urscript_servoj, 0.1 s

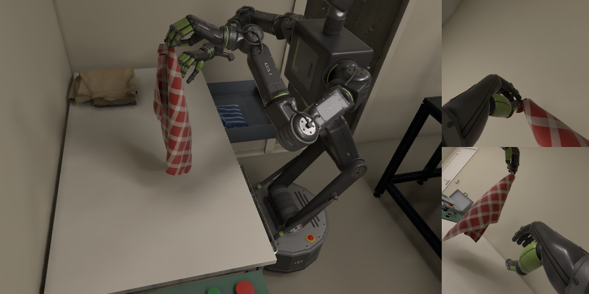R joints 59 71 -73 121 -18 -12 94, 514 -158 1063, 58 46 -67, 53 41 74, 43, tips 14 18 124, 21 76 126, 4 76 126, -13 77 122, -28 79 109. L joints 84 35 -52 111 14 -71 49, 607 120 1339, 85 -2 -52, -51 15 -85, 0, tips 15 -47 122, 22 -58 125, 4 -51 123, -13 -51 122, -28 -53 109. Torso joints 450. Base. Camera 737 1011 1759, -24 -71 -66, -96 26 6
servoj([1.0347, 1.2316, -1.2788, 2.1145, -0.3096, -0.2018, 1.6393]) # right
rq_move(141) # right
set_thumb([0.014, 0.018, 0.124]) # right
set_index([0.021, 0.076, 0.126]) # right
set_middle([0.004, 0.076, 0.126]) # right
set_ring([-0.013, 0.077, 0.122]) # right
set_little([-0.028, 0.079, 0.109]) # right
servoj([1.4601, 0.6023, -0.9128, 1.9292, 0.2429, -1.2362, 0.8592]) # left
rq_move(255) # left
set_thumb([0.015, -0.047, 0.122]) # left
set_index([0.022, -0.058, 0.125]) # left
set_middle([0.004, -0.051, 0.123]) # left
set_ring([-0.013, -0.051, 0.122]) # left
set_little([-0.028, -0.053, 0.109]) # left
set_torso([0.450])
set_base([0.000, 0.000, 0.0000])

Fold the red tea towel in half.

set_thumb([0.015, 0.018, 0.124]) # right
set_index([0.021, 0.075, 0.126]) # right
set_middle([0.004, 0.076, 0.125]) # right
servoj([1.4448, 0.6415, -0.8900, 1.9243, 0.3184, -1.1330, 0.8262]) # left
set_thumb([0.018, -0.061, 0.115]) # left
set_index([0.021, -0.045, 0.121]) # left
set_middle([0.004, -0.050, 0.122]) # left
